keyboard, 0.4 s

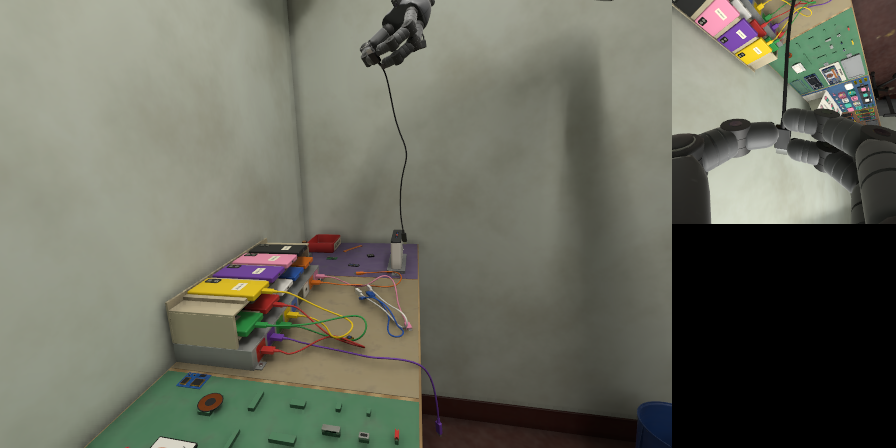R 97 -167 748, -53 71 -45, 65 0 -76, 5, tips 0 -17 159, 15 8 162, -15 14 161. Base. Camera 1200, -1 23 97, 100 5 0

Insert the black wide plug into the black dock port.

> d1 r2 s1 q1 x5 thumb 0 -1 1 index 0 1 1 middle 0 1 1 B 0 0 -0.1
